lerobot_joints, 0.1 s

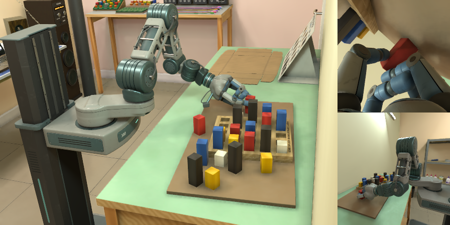R joints -20 -62 44 126 67 2 -10, 566 300 913, 92 -10 -38, 11 99 0, 27, tips 0 -23 158, -16 0 128, 0 23 158, 22 0 96. Torso joints 571. Base. Camera 803 -1114 1536, -34 84 -42, 94 35 -7
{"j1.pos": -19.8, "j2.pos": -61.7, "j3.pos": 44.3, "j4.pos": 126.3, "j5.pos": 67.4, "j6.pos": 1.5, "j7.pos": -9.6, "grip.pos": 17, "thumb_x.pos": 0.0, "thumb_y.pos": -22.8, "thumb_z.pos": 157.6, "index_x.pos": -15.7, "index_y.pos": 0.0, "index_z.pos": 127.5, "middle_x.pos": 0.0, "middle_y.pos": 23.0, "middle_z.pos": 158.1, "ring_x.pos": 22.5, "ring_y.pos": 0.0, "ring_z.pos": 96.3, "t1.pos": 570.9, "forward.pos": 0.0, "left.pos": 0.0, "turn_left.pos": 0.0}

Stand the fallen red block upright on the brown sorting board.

{"j1.pos": -19.7, "j2.pos": -61.9, "j3.pos": 44.2, "j4.pos": 126.6, "j5.pos": 67.3, "j6.pos": 1.6, "j7.pos": -9.3, "grip.pos": 27, "thumb_x.pos": 0.0, "thumb_y.pos": -35.8, "thumb_z.pos": 156.6, "index_x.pos": -19.0, "index_y.pos": 0.0, "index_z.pos": 124.9, "middle_x.pos": 0.0, "middle_y.pos": 31.0, "middle_z.pos": 158.1, "ring_x.pos": 23.4, "ring_y.pos": 0.0, "ring_z.pos": 98.6, "t1.pos": 570.8, "forward.pos": 0.0, "left.pos": 0.0, "turn_left.pos": 0.0}
